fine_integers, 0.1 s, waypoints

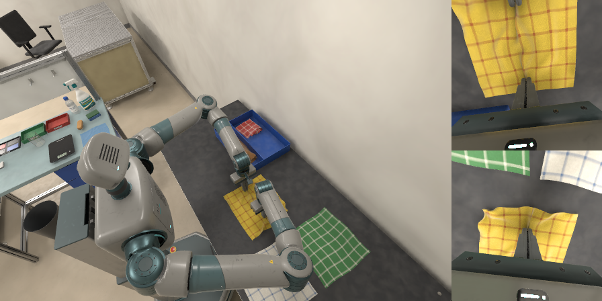R 535 -48 14, 0 0 -100, -98 -18 0, 2. L 505 132 14, 0 0 -100, -98 -17 0, 2. Base. Camera 320 -497 1150, 12 63 -77, 93 -35 -13
53478,-4841,1354,-24101,20108,29,206,50548,13189,1356,-24061,20168,26,212,0,0,0

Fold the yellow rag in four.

53481,-4998,2811,-24064,20084,-7,0,50487,13289,2822,-24055,20143,3,0,37,-69,-4
